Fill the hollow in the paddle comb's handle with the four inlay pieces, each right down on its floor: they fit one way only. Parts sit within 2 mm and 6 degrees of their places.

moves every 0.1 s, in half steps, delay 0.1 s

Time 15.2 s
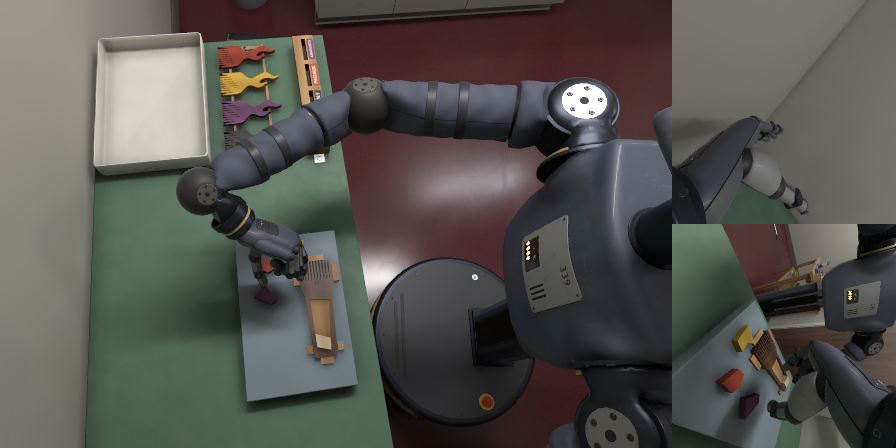C569 R487704301509580441599500515032t515514625i515579625m507543574r490540566l478539560e522666366 L492641210407519530532508594096t515512623i521394624m504394625r487393622l472396602e565709196

R471538536
R488528517
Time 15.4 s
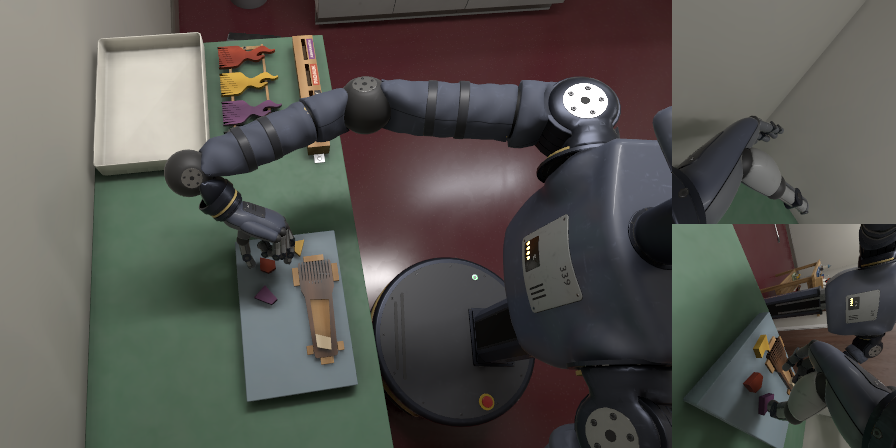C569 R482707308509580441599500515032t515514625i515579625m507543574r490540566l478539560e522664364 L492641210407519530532508594096t515512623i521394624m504394625r487393622l472396602e565709196

hold
R500502500
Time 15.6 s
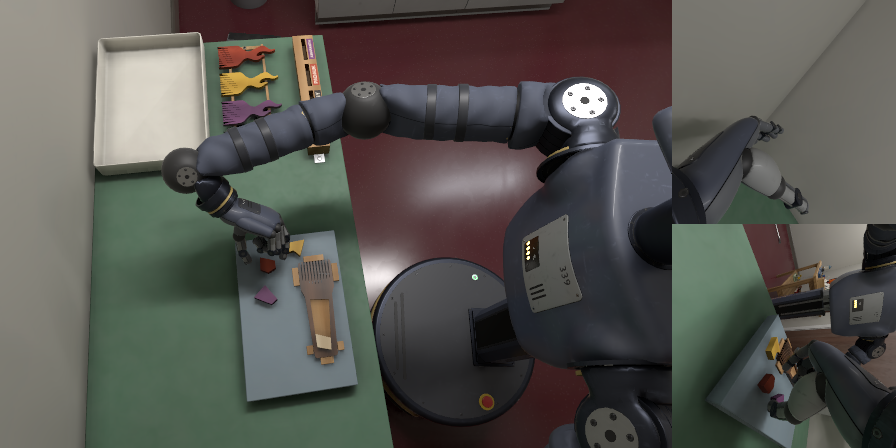C569 R480710311509580441599500515032t515514625i515579625m507543574r490540566l478539560e522665363 L492641210407519530532508594096t515512623i521394624m504394625r487393622l472396602e565709196

hold
hold
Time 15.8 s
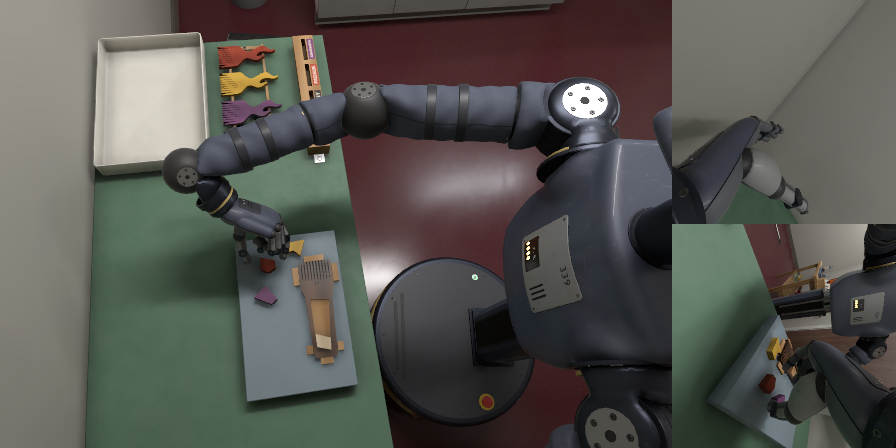C569 R480710311509581442599500515032t515514625i515579625m507543574r490540566l478539560e522665363 L492641210407519530532508594096t515512623i521394624m504394625r487393622l472396602e565709196

R504508493500498500500t500503500i500497500
R506518487t500505500i500495500
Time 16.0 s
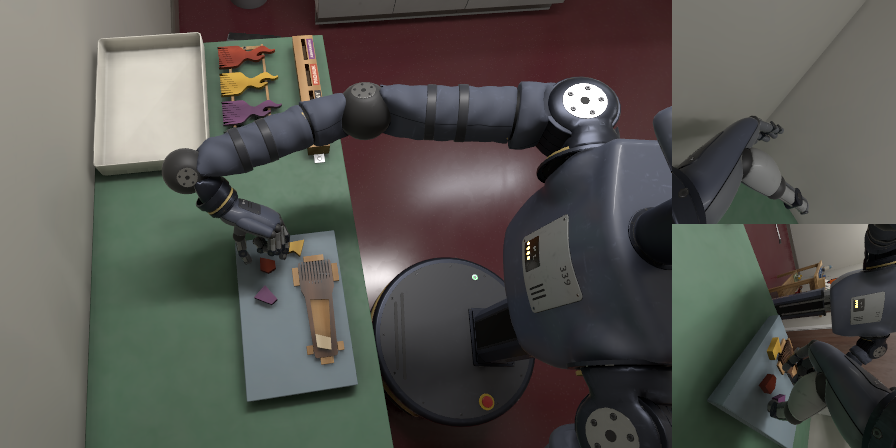C569 R480710311509581442599500515032t515514625i515579625m507543574r490540566l478539560e522665362 L492641210407519530532508594096t515512623i521394624m504394625r487393622l472396602e565709196

R506522487
R502520494t500504500i500495500
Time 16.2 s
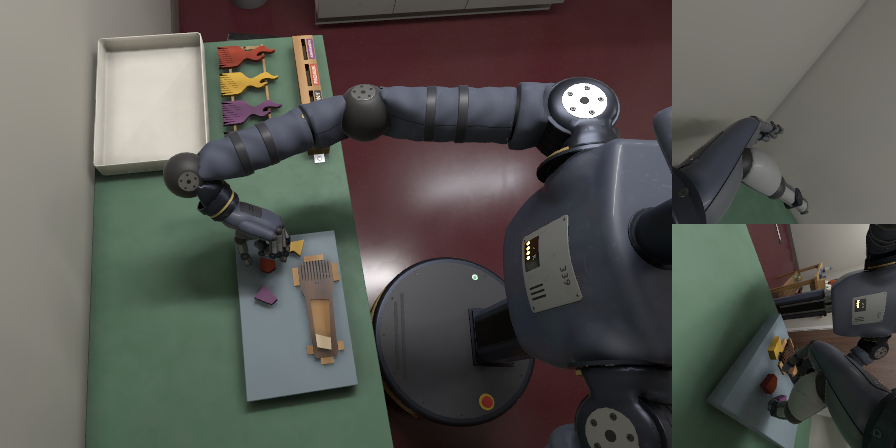C569 R481712309510581442599500516028t515517625i515577625m507543574r490540566l478539560e522666362 L492641210407519530532508594096t515512623i521394624m504394625r487393622l472396602e565709196

R501514498t500504500i500496500
R500510500t500504500i500496500
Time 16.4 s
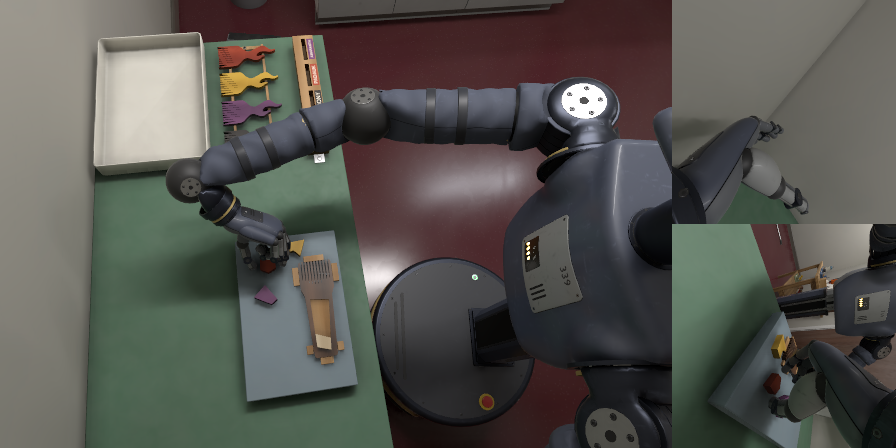C569 R481714308510581442599500516024t515519625i515574625m507543574r490540566l478539560e522667361 L492641210407519530532508594096t515512623i521394624m504394625r487393622l472396602e565709196

Rt500505500i500496500
Rt500505500i500496500
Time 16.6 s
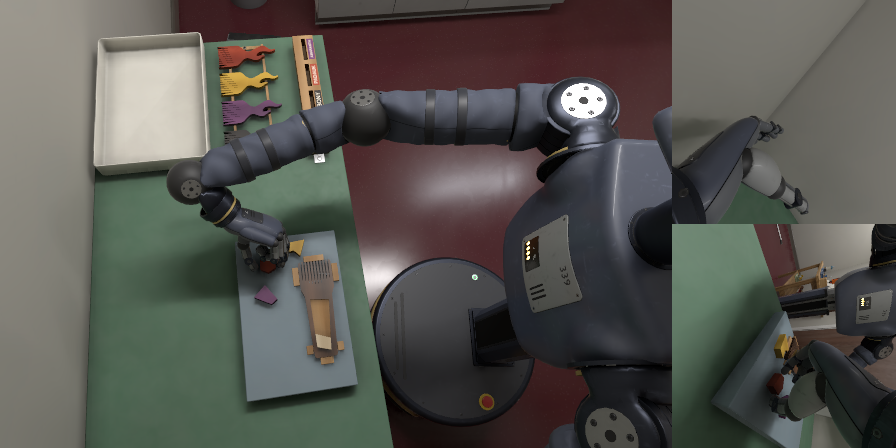C569 R481716308509581442599500516021t515521625i515571625m507543574r490540566l478539560e522668361 L492641210407519530532508594096t515512623i521394624m504394625r487393622l472396602e565709196

Rt500505500i500496500
Rt500505500i500496500
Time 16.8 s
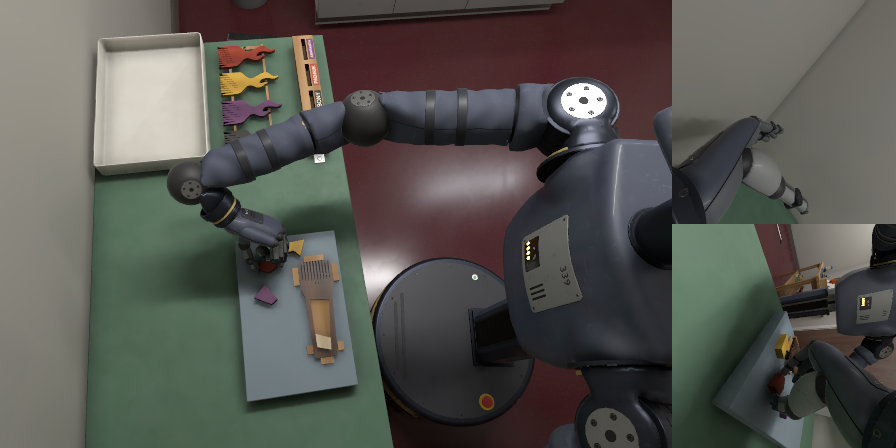C569 R481716308509581442599500516017t515524625i515569625m507543574r490540566l478539560e522668361 L492641210407519530532508594096t515512623i521394624m504394625r487393622l472396602e565709196

Rt500502500i500498500
Rt500506498i501494498m500500499l500500499
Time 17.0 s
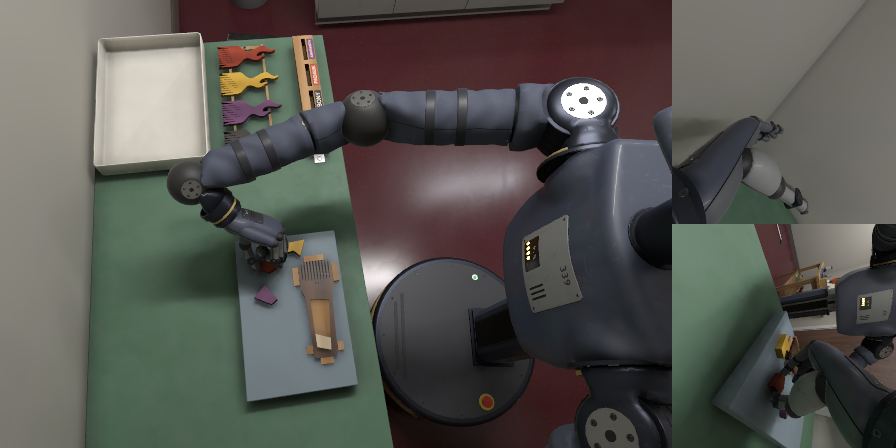C569 R481716308509581442599500516014t515526625i515568626m507543574r490540566l478539560e522668361 L492641210407519530532508594096t515512623i521394624m504394625r487393622l472396602e565709196

Rt501512497i502488497m500500497r500500497l501500497
Rt501517495i502483495
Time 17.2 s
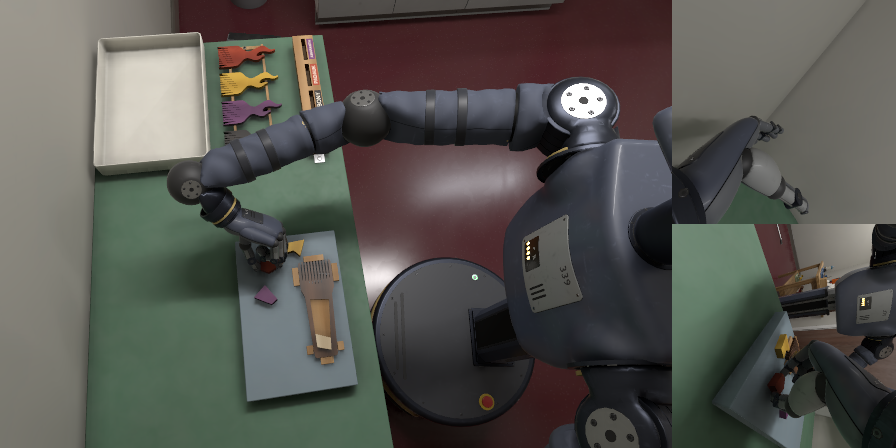C569 R481716308509581442599500516013t515527624i515567625m507543574r490540566l478539559e522668361 L492641210407519530532508594096t515512623i521394624m504394625r487393622l472396602e565709196

Rm500500497r500500497l501501497
Rt501517495m500500497r500500497l501501497
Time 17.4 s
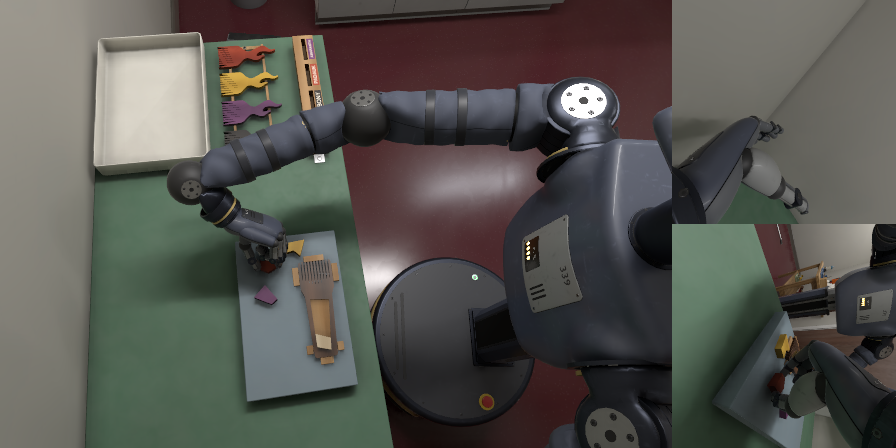C569 R481716308509581442599500516012t515528624i515566625m507543572r490540563l479539557e522668361 L492641210407519530532508594096t515512623i521394624m504394625r487393622l472396602e565709196

R502496501m500500497
R503480499500506500500m500500497r500500497l500500498
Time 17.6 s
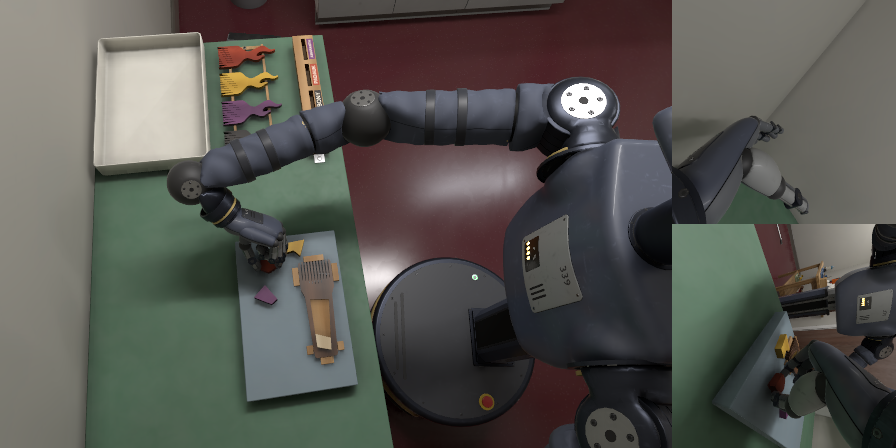C569 R481716308509581442599500516012t515528624i515566625m507543570r490540561l479540555e522668361 L492641210407519530532508594096t515512623i521394624m504394625r487393622l472396602e565709196

R506464496500516500500m500500497r500501497l500500498
R513464492500536500500
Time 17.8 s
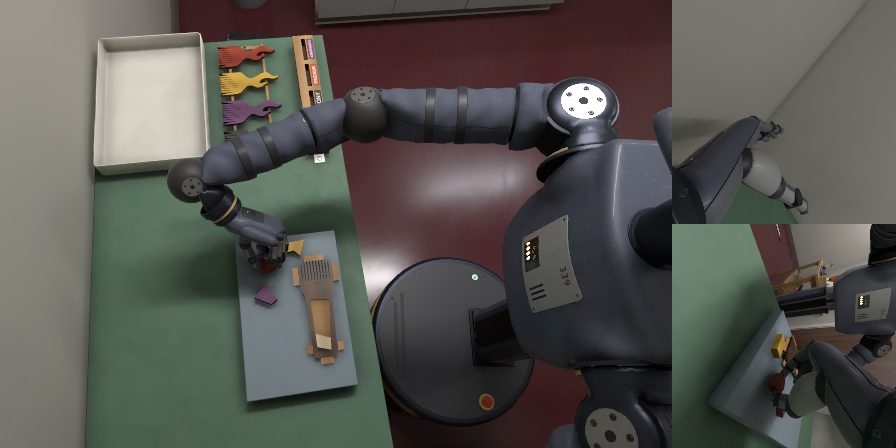C569 R481713308508581442599500513012t515528624i515566625m507543568r490540560l479540554e522668362 L492641210407519530532508594096t515512623i521394624m504394625r487393622l472396602e565709196

R522474486500554500500m500500497r500501497l500501498e530518599
R527482484498564499500e538522604
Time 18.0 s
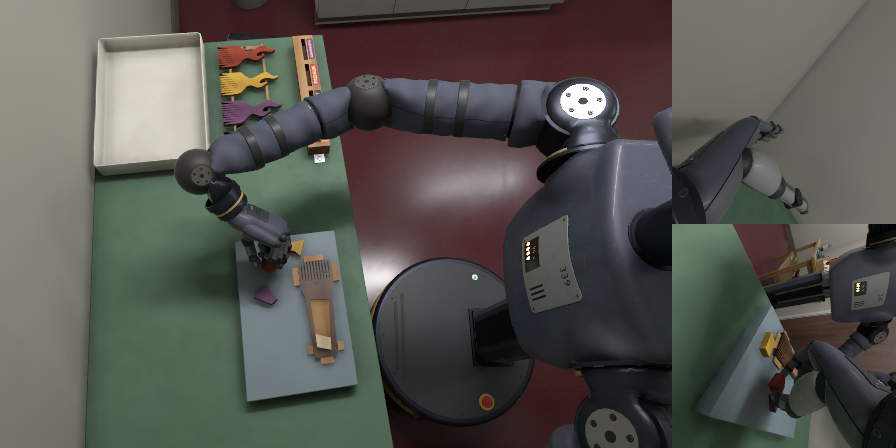C569 R482710307498581442600500497012t515528624i515566625m507543566r490541558l479540553e523669369 L492641210407519530532508594096t515512623i521394624m504394625r487393622l472396602e565709196

R527486482498568499500e543522595
R526490479498568499500m500501498r500501499l500501499e544518583
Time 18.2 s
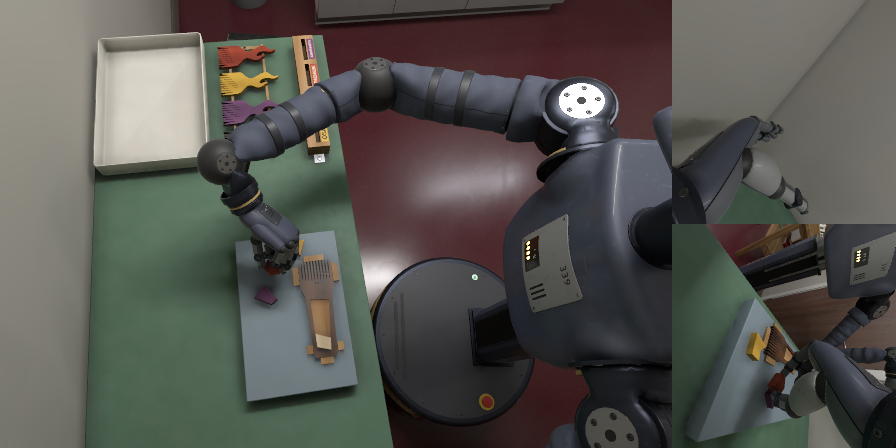C569 R485708305484581444596500474012t515528624i515566625m507543565r490541557l479541552e527671380 L492641210407519530532508594096t515512623i521394624m504394625r487393622l472396602e565709196

R525494477498568499500
R525498477498568499500
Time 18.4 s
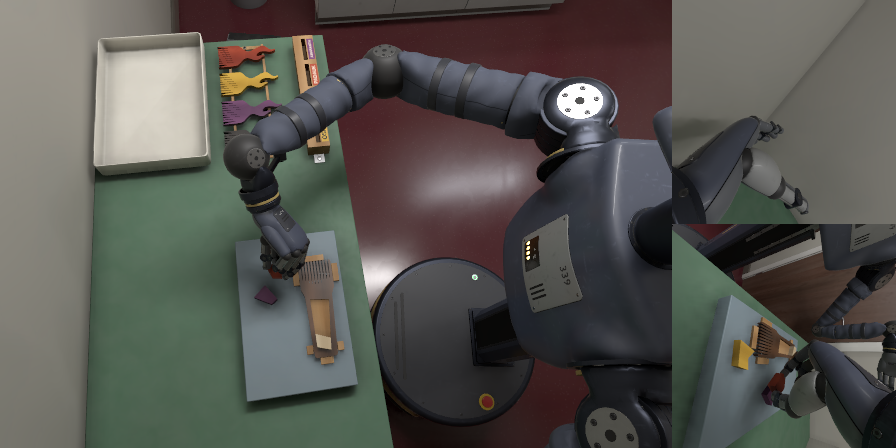C569 R487707303471581450587501450012t515528624i515566625m507544564r490542557l478541551e532672389 L492641210407519530532508594096t515512623i521394624m504394625r487393622l472396602e565709196

R524498479499568502500
R524500479499566502500
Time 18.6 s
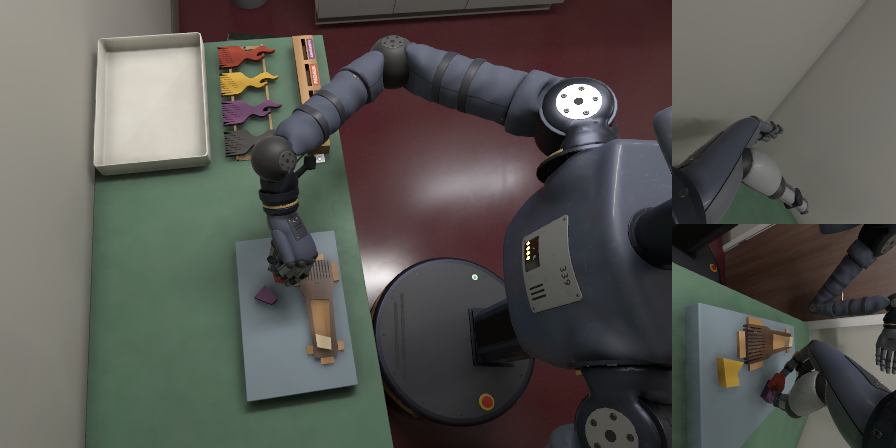C569 R489707301459581459572501430012t515528624i515566625m507544563r490542556l478542551e536673395 L492641210407519530532508594096t515512623i521394624m504394625r487393622l472396602e565709196

R523500476497564501500
R521500476497562501500
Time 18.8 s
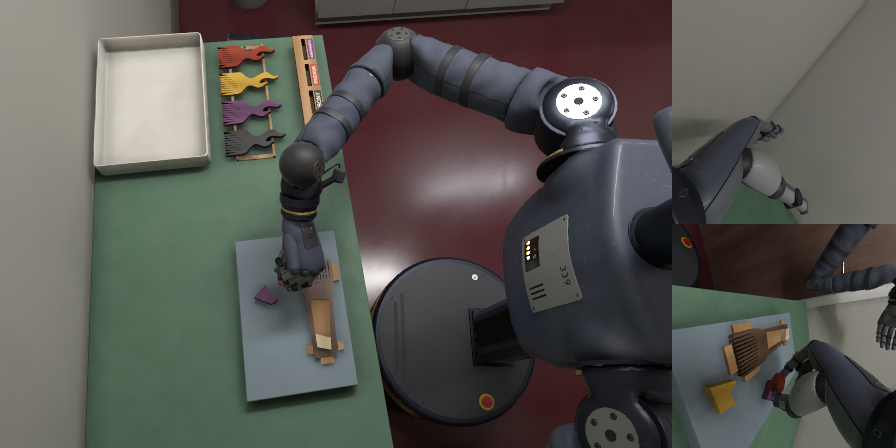C569 R491707299450581470553501415012t515528624i515566625m507544563r490542556l478542551e539672400 L492641210407519530532508594096t515512623i521394624m504394625r487393622l472396602e565709196

R521500476498562499500e498510493
R521498476498564499500e492528474
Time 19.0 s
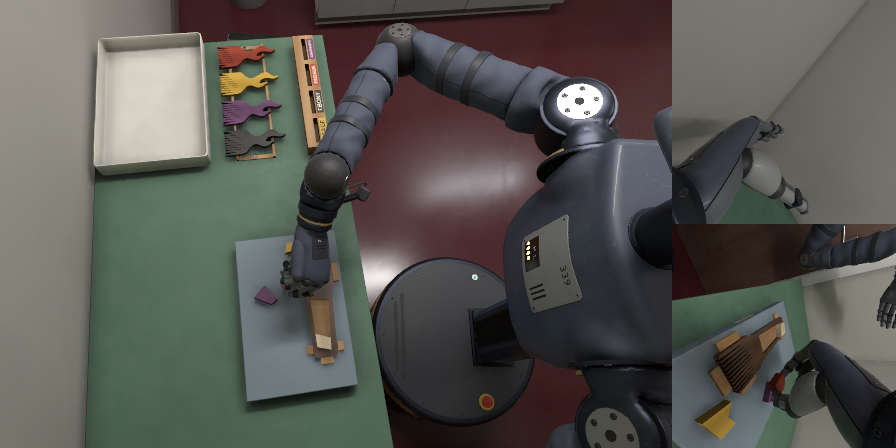C569 R493707297444581482533501405012t515528624i515566625m507544563r490542556l478542551e539671401 L492641210407519530532508594096t515512623i521394624m504394625r487393622l472396602e565709196

R521498476500566500500e484540454
R519498475499568502500
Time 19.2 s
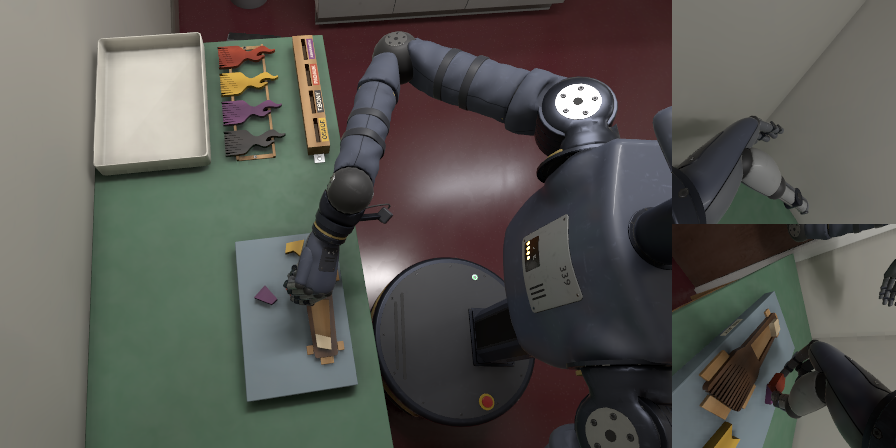C569 R495707295442581495510501400012t515528624i515566625m507544563r490542556l478542551e538674399 L492641210407519530532508594096t515512623i521394624m504394625r487393622l472396602e565709196

R517500474499570502500
R515500475499570502500
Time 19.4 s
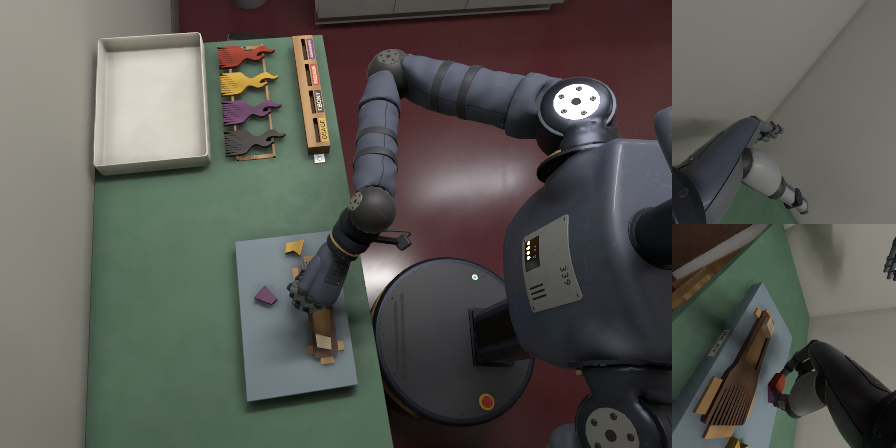C569 R497707293442581509485500401012t515528624i515566625m507544563r490542556l478542551e536679393 L492641210406519530532508594096t515512623i521394624m504394625r487393622l472396602e565709196

R515500475500568500500
R517500476502568501500
